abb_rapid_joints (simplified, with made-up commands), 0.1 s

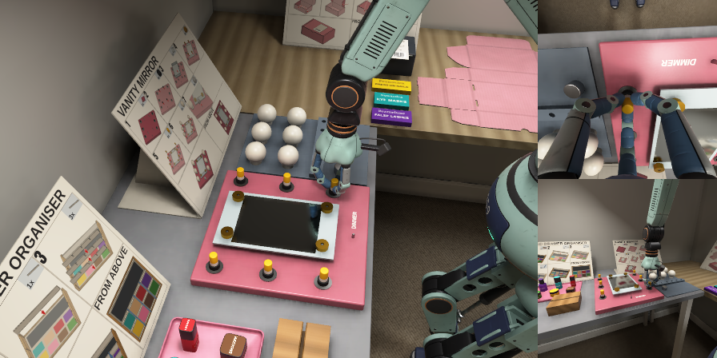R joints 2 31 120 1 21 -61, 400 -16 52, 1 0 -100, 54 84 0, 10, tips 0 -13 146, 12 7 146, -11 6 146. Torso joints 277. Base. Camera 407 822 841, 12 -72 -68, -99 -17 1
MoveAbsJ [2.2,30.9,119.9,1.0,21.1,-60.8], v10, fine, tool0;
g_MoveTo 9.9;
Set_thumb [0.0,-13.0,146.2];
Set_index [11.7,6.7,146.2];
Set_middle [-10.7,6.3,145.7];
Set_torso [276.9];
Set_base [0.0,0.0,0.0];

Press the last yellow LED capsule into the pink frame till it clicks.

MoveAbsJ [2.2,32.6,119.4,1.0,20.1,-60.8], v80, fine, tool0;
g_MoveTo 0.0;
Set_thumb [0.0,0.5,138.7];
Set_index [-5.8,-4.3,135.2];
Set_middle [5.3,-2.7,135.8];
